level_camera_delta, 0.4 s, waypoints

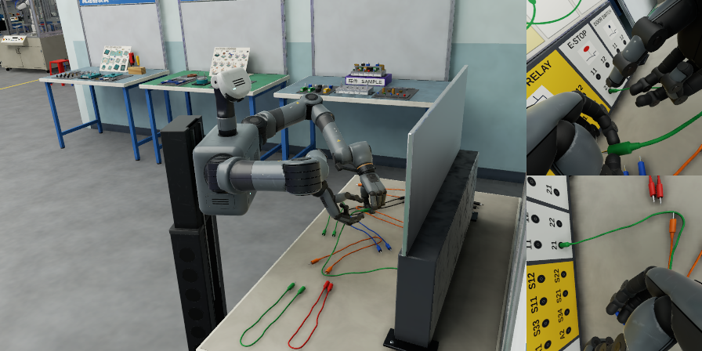R 273 742 1442, 97 19 15, -10 89 -44, 36, tips 17 21 124, 26 73 125, 6 73 125, -13 40 67. L 325 786 1493, -1 99 -15, -32 14 94, 0, tips 16 -33 107, 25 -55 108, 6 -44 63, -13 -42 57. Base. Camera 921, -2 39 92, 100 6 0

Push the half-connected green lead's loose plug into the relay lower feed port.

R514515554503492499501t500500500i500501500m500500500r500500500 L531495507476521501499t502491497i499508495m500500500r500499500 B500500500
